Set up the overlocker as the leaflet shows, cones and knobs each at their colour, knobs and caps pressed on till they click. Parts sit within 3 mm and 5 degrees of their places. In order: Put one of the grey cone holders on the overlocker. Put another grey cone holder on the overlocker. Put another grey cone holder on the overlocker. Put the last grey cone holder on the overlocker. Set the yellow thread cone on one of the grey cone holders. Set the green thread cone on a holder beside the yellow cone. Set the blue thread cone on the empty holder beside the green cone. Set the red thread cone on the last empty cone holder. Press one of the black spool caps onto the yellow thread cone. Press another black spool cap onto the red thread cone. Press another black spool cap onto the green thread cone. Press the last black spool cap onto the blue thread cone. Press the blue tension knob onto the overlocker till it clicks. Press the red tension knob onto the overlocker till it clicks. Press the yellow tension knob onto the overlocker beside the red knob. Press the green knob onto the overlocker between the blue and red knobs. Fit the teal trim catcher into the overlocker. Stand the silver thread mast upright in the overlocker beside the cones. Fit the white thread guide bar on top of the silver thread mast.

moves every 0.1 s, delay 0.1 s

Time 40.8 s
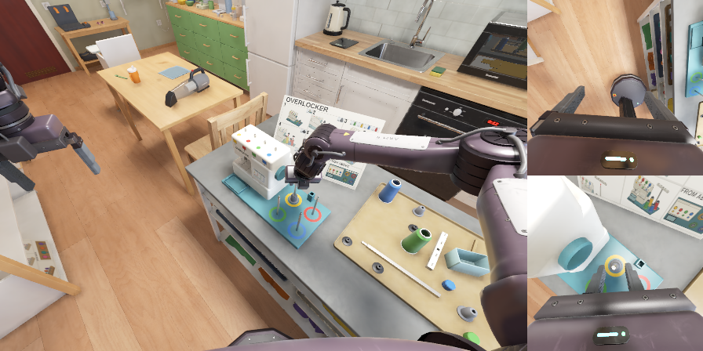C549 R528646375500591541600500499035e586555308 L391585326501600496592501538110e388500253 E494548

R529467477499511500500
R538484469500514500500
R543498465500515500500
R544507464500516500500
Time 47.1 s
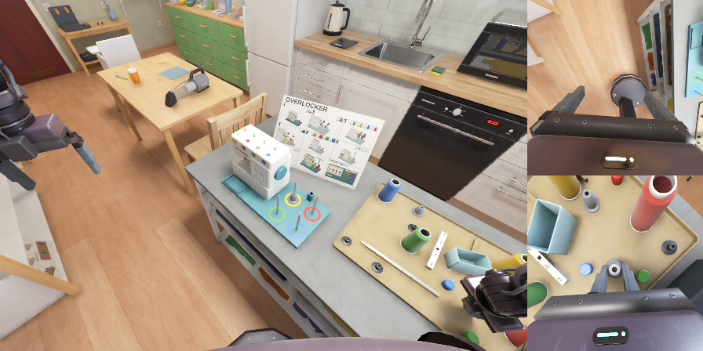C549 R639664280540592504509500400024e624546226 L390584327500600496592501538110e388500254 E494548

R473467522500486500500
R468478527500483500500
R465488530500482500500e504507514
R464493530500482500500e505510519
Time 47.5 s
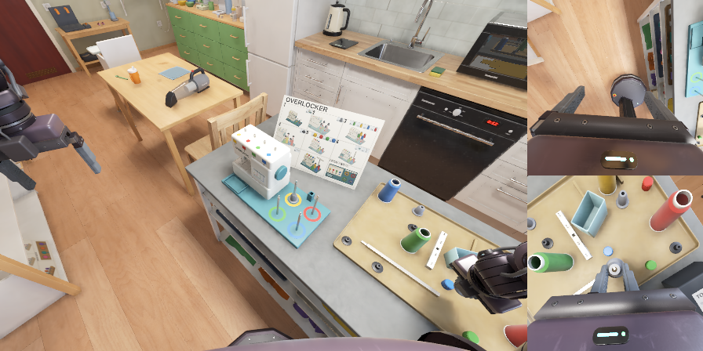C549 R627652290538591513531500405024e623544223 L390584327500600496592501538110e388500255 E494548

R465493529500482500500
R464492528500481500500
R464492529501481500500
R464492529501482500500
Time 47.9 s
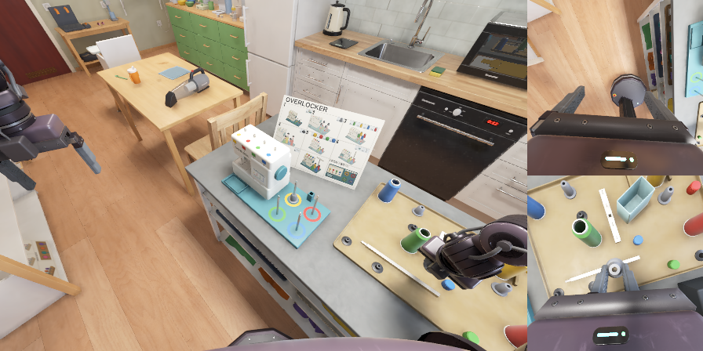C549 R611649304533591523557500418024e625547232 L390584327500600496592501538110e388500254 E494548

R464492528500482500500
R464493528500482500500
R464493528500482500500
R465492528500482500500
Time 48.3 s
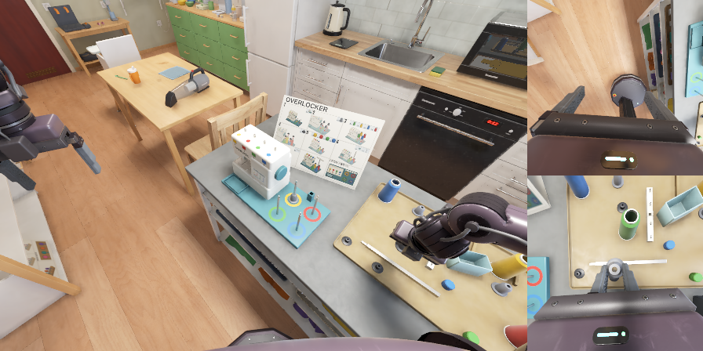C549 R596646317526591531577500437024e626551244 L390584327500600496592501538110e388500254 E494548

R465492528500482500500
R464492528501482500500
R464492527501482500500
R464492528500482500500
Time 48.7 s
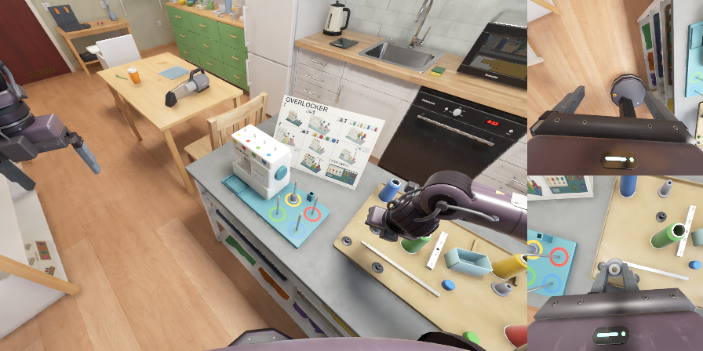C549 R580643330516591537592500460024e624554258 L390584326500600496592501538110e388500254 E494548

R464492528500482500500e489501534
R464492527500482500500
R464492527501481501500
R464492526501481501500
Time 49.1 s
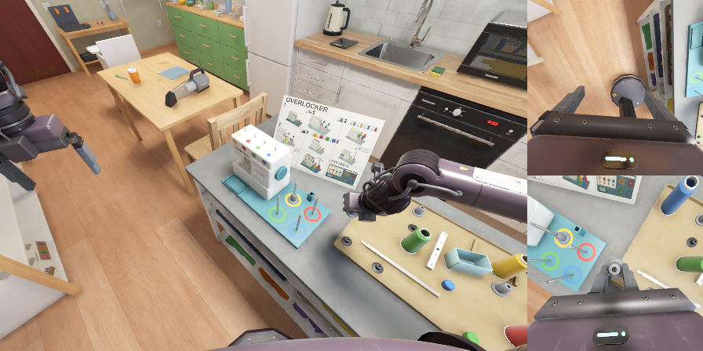C549 R564640342505591540599500488024e620555272 L390585326500600496592501538110e388500254 E494548

R464492526500482500500
R465495526500483500500
R468498524501484500500
R476503517501488500500
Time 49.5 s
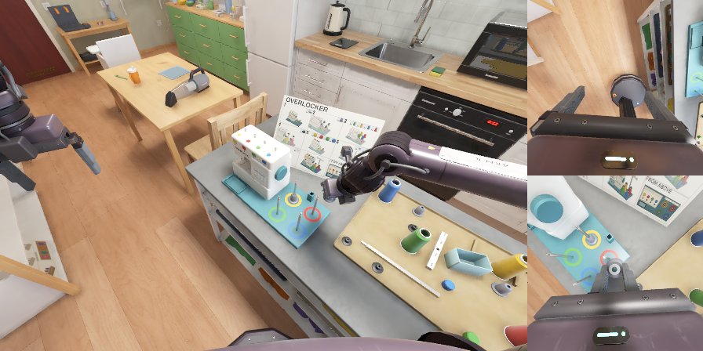C549 R548638355494591540599500515024e613556284 L391585326500600496592501538110e388500254 E494548

R485508509500492500500
R494506504
hold
hold
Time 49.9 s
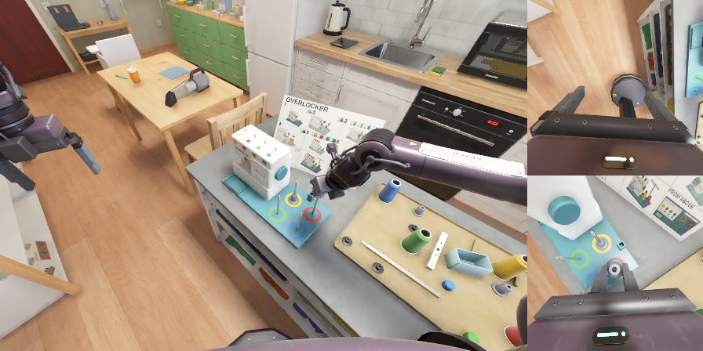C549 R543640359490591539597500525024e609557290 L391585326500600496592501538110e388500253 E494548

hold
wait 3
R501499499
hold
hold
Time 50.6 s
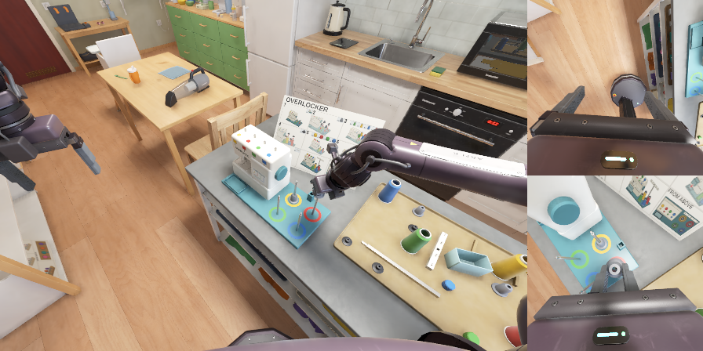C549 R543640359490591539597500525024e609557290 L391585326500600496592501538110e388500254 E494548

hold
R501501498
R501502498
R501503498
R501504498
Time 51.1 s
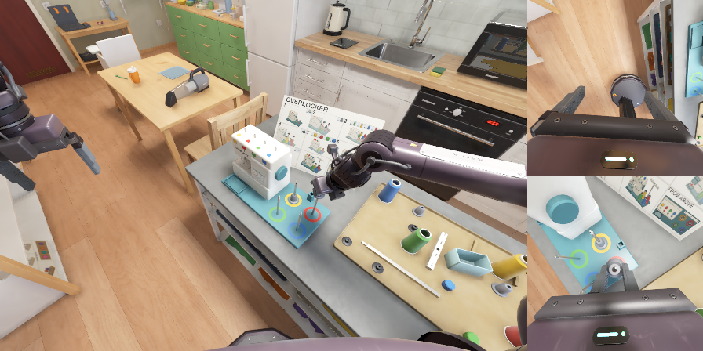C549 R543641359490591540597500525024e609557289 L391585326500600496592501538110e388500254 E494548

R501504498
R501504499
R500504499
R500504499
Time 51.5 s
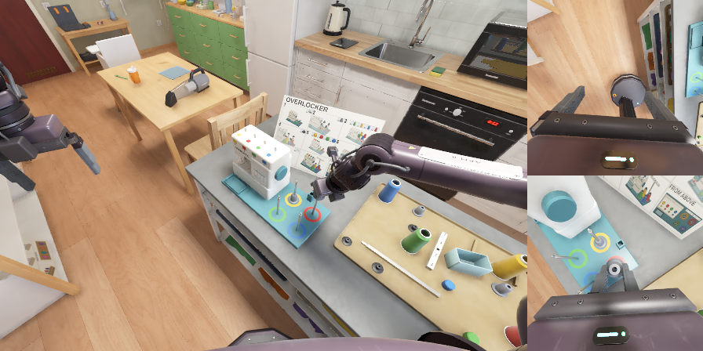C549 R543643359490591539597500525024e609558289 L391585326500600496592501538110e388500254 E494548

R500504499
R500504499
R500504498
R501504498
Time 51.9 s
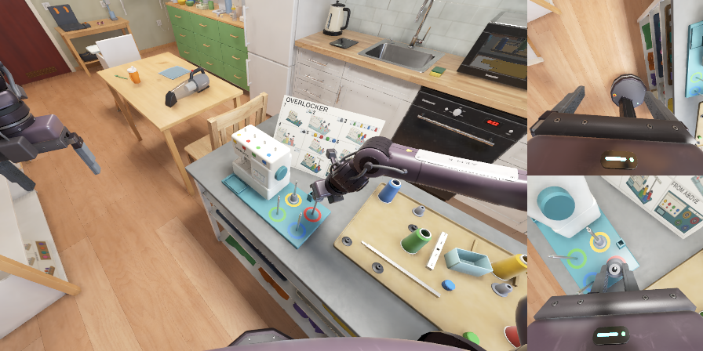C549 R543645359490591540597500525024e609559289 L391585326500600496592501538110e388500254 E494548

R501503499
hold
hold
hold
R500509499e498499504
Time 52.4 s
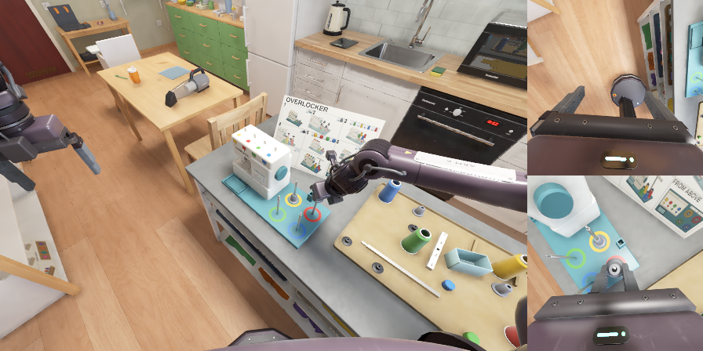C549 R543646359490591540597500525024e609559289 L391585326500600496592501538110e388500254 E494548

R500520499e496504505
R500527499
R500531499
R500533499
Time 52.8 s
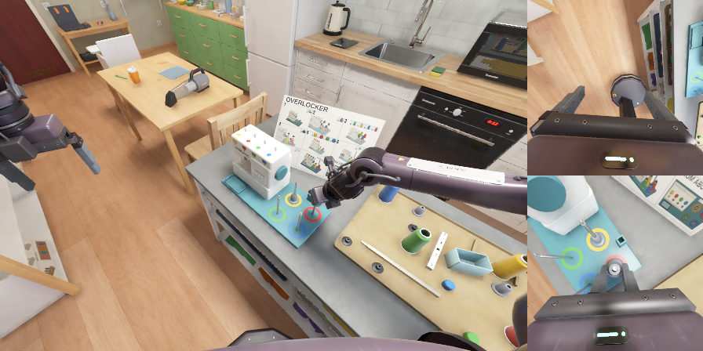C549 R543654359490591539597500525024e607561291 L391584326500600496592501538110e388500254 E494548

R500532499
R500526499
R501519499
R501513498
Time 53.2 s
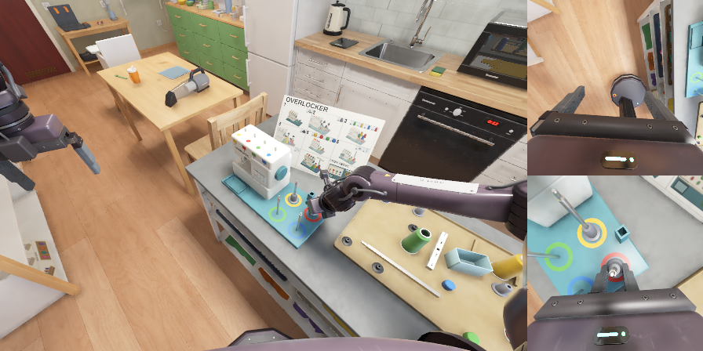C549 R543668359490591539597500525024e604567292 L391584326500600496592501538110e388500253 E494548

R500508499500500501512
R500504499
hold
hold
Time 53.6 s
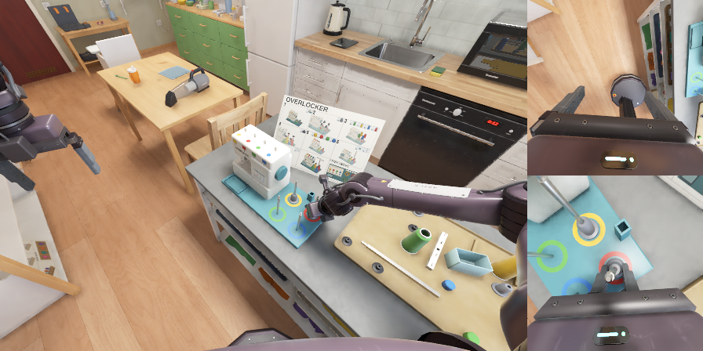C549 R543673359489591539597500525024e603569293 L391584326500600496592501538110e388500253 E494548

hold
hold
hold
hold
R501488499
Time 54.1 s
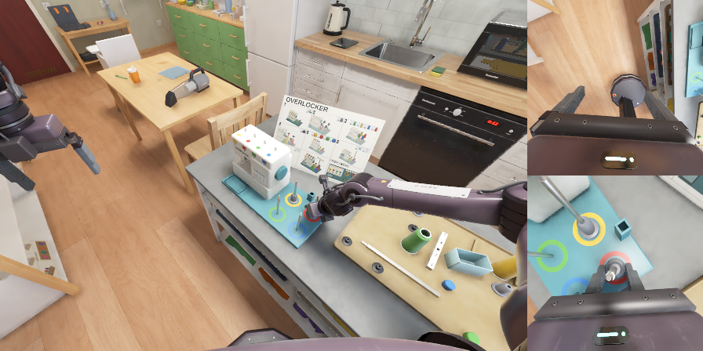C549 R543672359489591539597500525036e603569293 L391584326501600496592501538110e388500254 E494548

R501476499
R500464499
R500456499
R501450499e506479498
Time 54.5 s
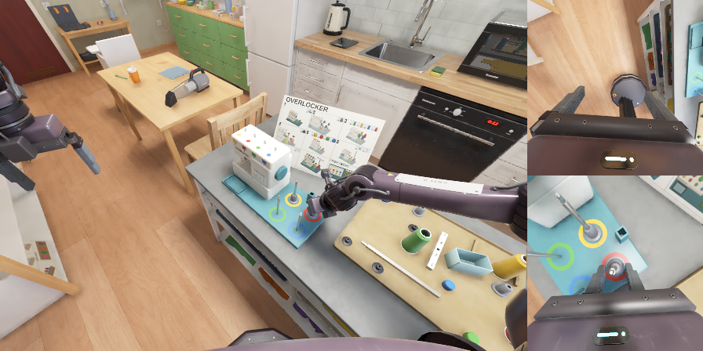C549 R543663358489591540597500525036e606565291 L391584326500600496592501538110e388500253 E494548

R503448498500501499506
R509448495500503499500
R519452490499506500500
R533467484499510500500
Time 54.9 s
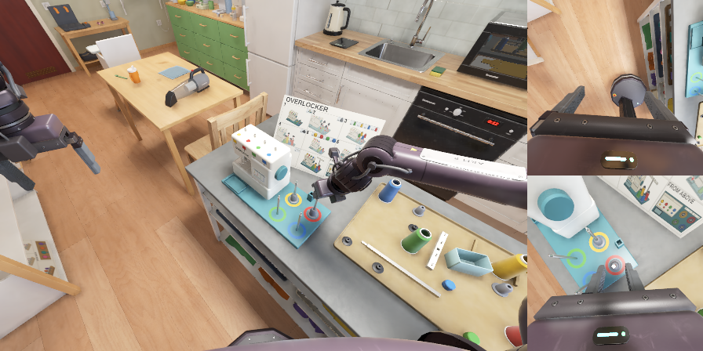C549 R545640358491591540597500523036e610556288 L391584326501600496592501538110e388500253 E494548

R544484479500514500500
R549498477500515500500
R550506477500516500500
R550509477500516500500
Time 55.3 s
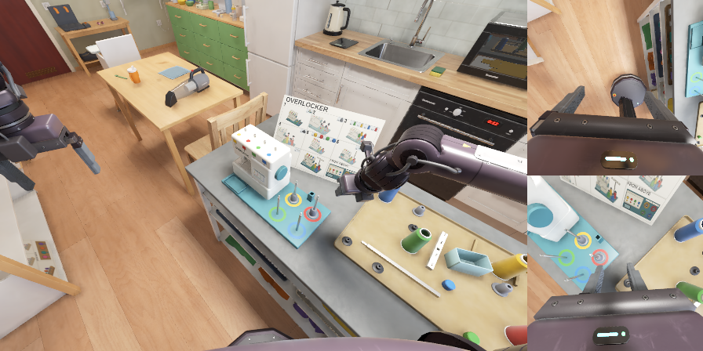C549 R562632350498591541600500504042e619553274 L391584326501600496592501538110e388500254 E494548

R550510476500516500500
R550510476500516500500
R550510476500516500500
R549509476499516500500
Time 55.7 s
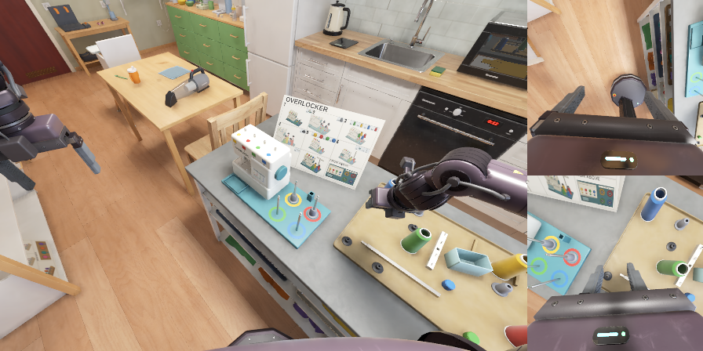C549 R585636340508591540598500479042e625552256 L390584326500600496592501538110e388500254 E494548

R549509476500515500500
R549509476500515500500
R550509475500516499500e500498472
R549509475500516499500
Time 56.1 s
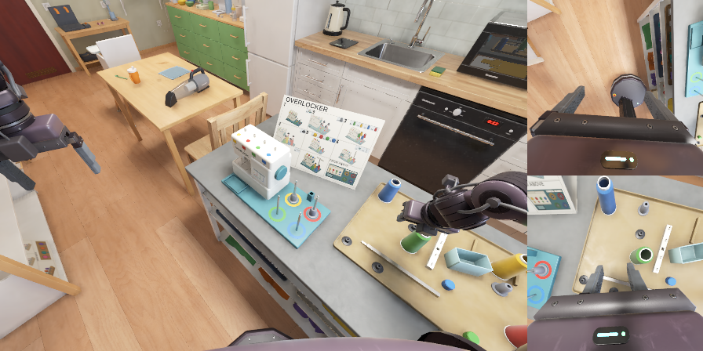C549 R607640329517591537590501457042e626549241 L390584326500600496592501538110e388500254 E494548

R549509476500516500500
R549509475500516500500
R549509475500516500500
R548509475500516500500e498500488
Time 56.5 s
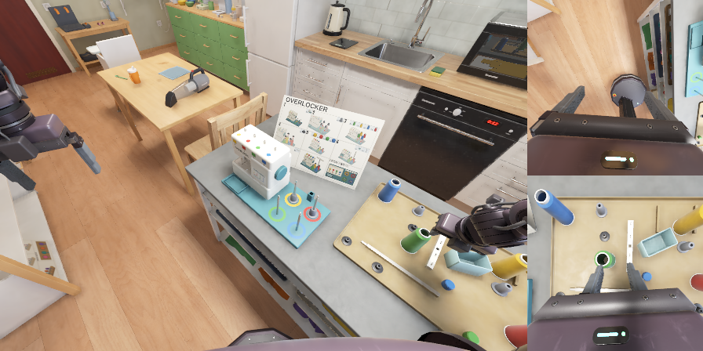C549 R629645319526591531577500436042e625548230 L390584327500600496592501538110e388500254 E494548

R548509475500516500500e499503491
R548509476500515500500
R549509475500515499500
R548509475500516499500
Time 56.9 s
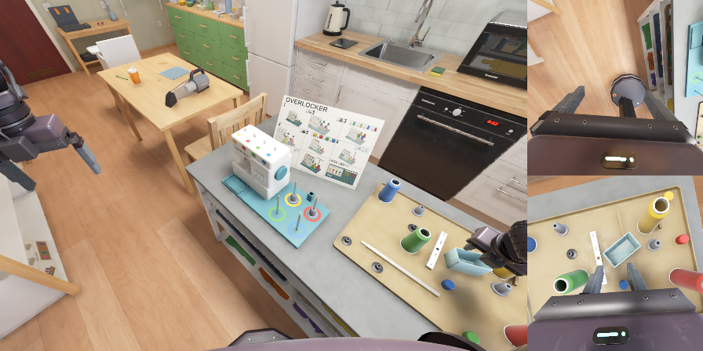C549 R651650308532592524559500419042e624548226 L390585327500600496592501538110e388500255 E494548

R547511475500516500500
R543518477500514500500e502505511
R536524481500512499500e503508517
R522524489500507499500
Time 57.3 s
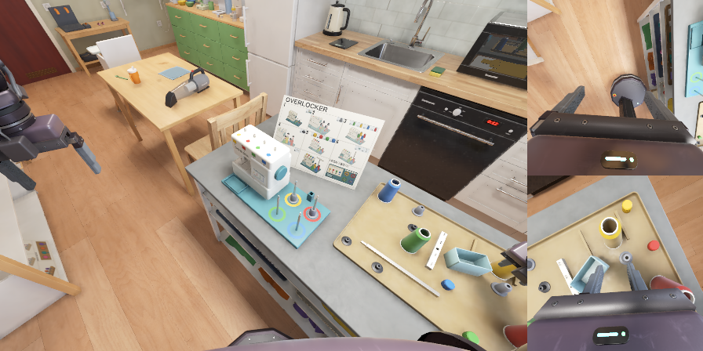C549 R672656297537592515538500408042e625549229 L390584327500600496592501538110e388500255 E494548

R508520495500503500500
R501511497
hold
hold
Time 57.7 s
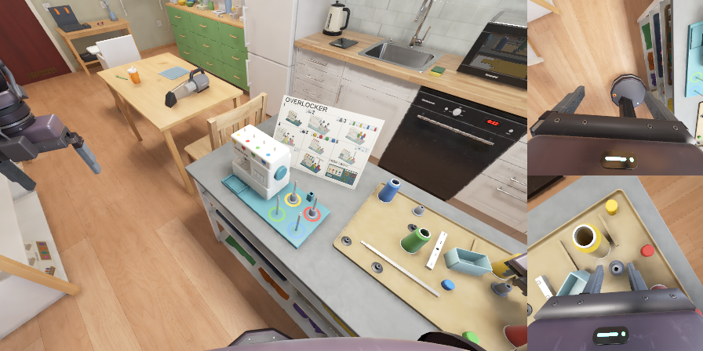C549 R678665294538592513532500405042e625551235 L390585327500600496592501538110e387500254 E494548

hold
hold
R499499500
R498499500
